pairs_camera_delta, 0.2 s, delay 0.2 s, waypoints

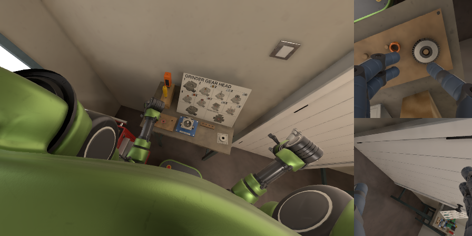R 545 118 687, 59 -18 78, 50 -68 -53, 126, tips 0 -75 146, 12 74 147, -12 74 147. L -163 -18 940, 1 42 91, -72 -63 29, 37, tips 0 28 145, 12 -26 147, -12 -26 147. Base. Head 20 66. Camera 918, 0 -41 -91

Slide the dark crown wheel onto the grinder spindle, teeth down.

R: position x=+0 y=+0 z=+0 rotation rx=+0.0 ry=-0.1 rz=+0.1 index index_x=+0 index_y=+0 index_z=+0 middle middle_x=+0 middle_y=+0 middle_z=+0 | L: position x=-22 y=-2 z=+6 rotation rx=+0.7 ry=-1.8 rz=-3.1 grip=-1 thumb thumb_x=+0 thumb_y=+0 thumb_z=+0 index index_x=+0 index_y=+0 index_z=+0 middle middle_x=+0 middle_y=+0 middle_z=+0 | base forward=+0 left=+0 turn_left=+0.0
